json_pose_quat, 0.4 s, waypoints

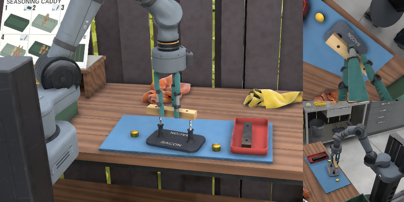R 434 -268 128, 0 0 -100, -98 18 0, 41. Camera -795 -570 674, 89 26 -37, 26 -96 -5
{"arm": {"position": [0.434, -0.268, 0.128], "rotation": [0.000, -0.639, 0.769, -0.001], "gripper": 0.041}}

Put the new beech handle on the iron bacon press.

{"arm": {"position": [0.430, -0.269, 0.128], "rotation": [-0.002, -0.636, 0.772, 0.001], "gripper": 0.037}}
